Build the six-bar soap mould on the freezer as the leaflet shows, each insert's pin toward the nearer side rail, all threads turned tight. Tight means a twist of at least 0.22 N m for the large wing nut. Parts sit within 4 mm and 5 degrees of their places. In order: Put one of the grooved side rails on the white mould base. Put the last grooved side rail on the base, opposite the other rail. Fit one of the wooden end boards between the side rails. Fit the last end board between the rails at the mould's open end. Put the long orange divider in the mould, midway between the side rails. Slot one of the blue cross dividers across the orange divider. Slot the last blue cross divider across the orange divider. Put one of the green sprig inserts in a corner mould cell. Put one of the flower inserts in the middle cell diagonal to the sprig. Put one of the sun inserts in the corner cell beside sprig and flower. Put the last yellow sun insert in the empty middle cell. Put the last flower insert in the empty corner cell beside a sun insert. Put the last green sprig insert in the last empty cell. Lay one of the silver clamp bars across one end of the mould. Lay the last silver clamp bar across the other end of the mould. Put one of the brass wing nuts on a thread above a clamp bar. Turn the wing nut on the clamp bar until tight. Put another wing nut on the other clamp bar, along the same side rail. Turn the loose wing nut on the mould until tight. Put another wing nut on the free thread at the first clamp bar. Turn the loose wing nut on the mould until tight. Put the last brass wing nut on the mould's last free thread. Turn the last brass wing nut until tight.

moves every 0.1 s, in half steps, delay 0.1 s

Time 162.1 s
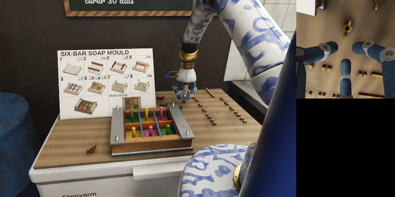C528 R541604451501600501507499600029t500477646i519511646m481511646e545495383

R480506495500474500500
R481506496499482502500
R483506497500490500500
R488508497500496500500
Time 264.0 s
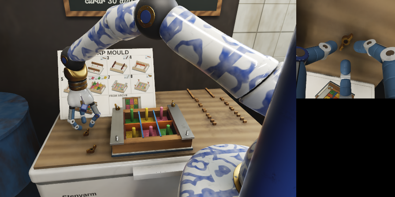C528 R441607402499600501401499513030t500477647i520512647m480511646e505509364

R500526500499516502500
R500538500
R500536500
R500526500
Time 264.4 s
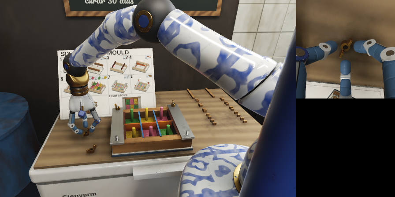C528 R441613402498600501402498520030t500477647i520512647m480511646e503512364

R500514500
hold
R500500500
Rt500503500i498499500m502499500
Rt500505500i496498500m504498500
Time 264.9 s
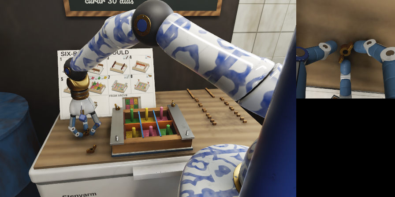C528 R441615402498600501402498520030t500477647i520511647m480511646e503513365

Rt500505500
Rt500505500i496497500m504498500
Rt500505500i496497500m504498500
Rt500505500i496497500m504498500
